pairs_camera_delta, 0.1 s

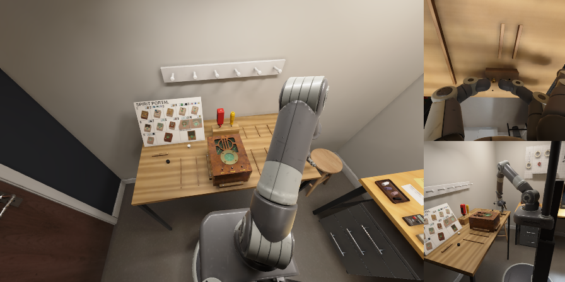R 485 148 906, 6 73 69, 99 -14 7, 14, tips 0 -20 158, 30 124 157, 0 18 160, -30 123 159. Base. Head -5 50. Camera 822, 0 -64 -77

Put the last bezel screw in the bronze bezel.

position x=+0 y=+0 z=+0 grip=-1 thumb thumb_x=+0 thumb_y=+2 thumb_z=+0 index index_x=+0 index_y=+0 index_z=+0 middle middle_x=+0 middle_y=-2 middle_z=+0 ring ring_x=+0 ring_y=+3 ring_z=-2 | base forward=+0 left=+0 turn_left=+0.0 | head pan=-0.1 tilt=+0.0
